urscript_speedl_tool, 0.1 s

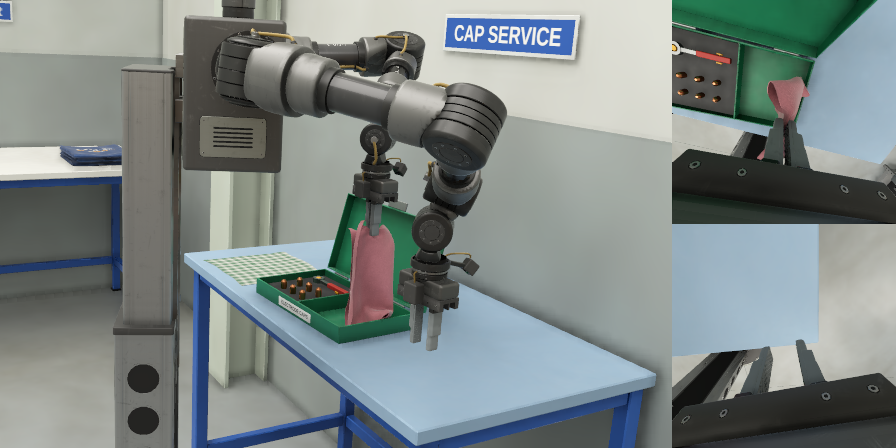R 187 527 1359, 0 100 0, 59 0 -80, 32. L 105 424 1755, 0 100 0, 54 0 -84, 4. Base. Camera 659, 1 23 97, 100 -5 0

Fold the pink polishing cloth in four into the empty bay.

speedl(in_tool([0.000, 0.000, 0.000, 0.00, 0.00, 0.00]), a=5) # right
rq_move(180) # right
speedl(in_tool([0.000, -0.154, 0.105, 0.00, 0.00, 0.00]), a=5) # left
rq_move(255) # left
set_base([0.000, 0.000, 0.00])
